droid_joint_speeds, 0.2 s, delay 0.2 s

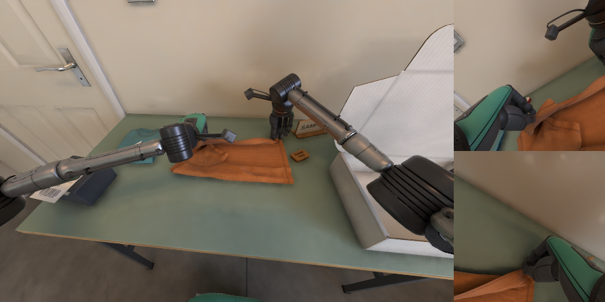R joints 79 14 -57 61 35 -87 49, 678 -107 19, -21 -1 -98, 94 -26 -20, 0, tips 15 41 125, 22 49 125, 4 47 125, -13 48 122, -28 49 109. L joints 73 51 -73 123 13 -78 82, 575 137 82, 41 0 -91, -90 -14 -41, 0, tips 14 -42 125, 20 -53 126, 2 -49 125, -12 -47 122, -28 -49 109. Torso joints 179. Base. Head 7 33. Camera 178 10 425, 70 9 -71, 11 -99 -2

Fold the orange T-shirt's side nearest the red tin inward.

[-0.10, 0.21, 0.02, 0.43, -0.06, 0.02, 0.07, 1.00, -0.004, -0.006, 0.003, 0.000, 0.000, 0.000, 0.000, 0.000, 0.000, 0.000, 0.000, 0.000, 0.000, 0.000, 0.000, 0.00, 0.00, 0.00, 0.00, 0.00, 0.00, 0.00, 1.00, 0.000, 0.000, 0.000, 0.000, 0.000, 0.000, 0.000, 0.000, 0.000, 0.000, 0.000, 0.000, 0.000, 0.000, 0.000, 0.000, 0.000, 0.000, 0.00, 0.00, 0.00]
